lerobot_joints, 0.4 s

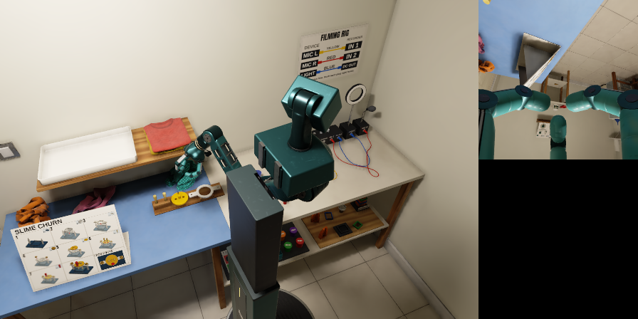R joints -110 42 95 14 -96 -128, -223 468 1173, -66 -13 -74, -10 -96 26, 21, tips 0 -19 137, 16 9 136, -16 10 136. Torso joints 788. Base. Camera -415 -575 2196, 30 67 -68, 90 -43 -2
{"j1.pos": -110.0, "j2.pos": 42.2, "j3.pos": 95.1, "j4.pos": 13.9, "j5.pos": -96.3, "j6.pos": -127.7, "grip.pos": 14, "thumb_x.pos": 0.0, "thumb_y.pos": -18.8, "thumb_z.pos": 136.6, "index_x.pos": 15.9, "index_y.pos": 9.2, "index_z.pos": 136.5, "middle_x.pos": -16.5, "middle_y.pos": 9.5, "middle_z.pos": 136.3, "t1.pos": 787.9, "forward.pos": 0.0, "left.pos": 0.0, "turn_left.pos": 0.0}

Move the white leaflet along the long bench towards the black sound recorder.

{"j1.pos": -110.4, "j2.pos": 42.4, "j3.pos": 94.8, "j4.pos": 13.5, "j5.pos": -96.2, "j6.pos": -127.6, "grip.pos": 14, "thumb_x.pos": 0.0, "thumb_y.pos": -18.6, "thumb_z.pos": 137.2, "index_x.pos": 15.8, "index_y.pos": 8.9, "index_z.pos": 136.4, "middle_x.pos": -16.7, "middle_y.pos": 9.9, "middle_z.pos": 136.1, "t1.pos": 787.9, "forward.pos": -92.8, "left.pos": 0.6, "turn_left.pos": -0.7}
